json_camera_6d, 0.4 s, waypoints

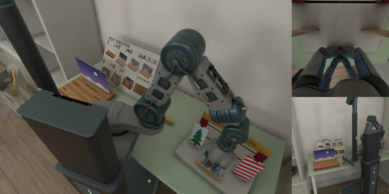R 276 280 708, 0 70 71, 3 71 -70, 16, tips 0 -16 158, 15 0 158, 0 19 157, -17 0 157. Base. Camera 809, 0 -71 -71
{"arm": {"position": [0.276, 0.280, 0.708], "rotation": [0.999, -0.021, 0.027, 0.034, 0.709, -0.704], "gripper": 0.016, "thumb": [0.000, -0.016, 0.158], "index": [0.015, 0.000, 0.158], "middle": [0.000, 0.019, 0.157], "ring": [-0.017, 0.000, 0.157]}, "base": [0.000, 0.000, 0.000]}

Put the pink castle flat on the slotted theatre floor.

{"arm": {"position": [0.276, 0.282, 0.710], "rotation": [0.999, -0.023, 0.025, 0.034, 0.708, -0.705], "gripper": 0.000, "thumb": [0.000, -0.011, 0.158], "index": [0.008, 0.000, 0.157], "middle": [0.000, 0.015, 0.156], "ring": [-0.012, 0.000, 0.156]}, "base": [0.000, 0.000, 0.000]}
